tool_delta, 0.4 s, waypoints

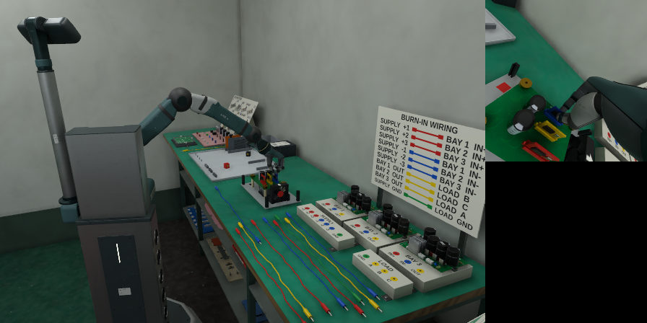R 140 623 1601, 2 100 -3, 93 -1 36, 0, tips 15 38 124, 17 53 125, 6 44 69. Base. Camera 1527, -1 33 94, 100 3 0

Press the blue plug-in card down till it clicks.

R500500501501500500500t502505499i501496499m500500500
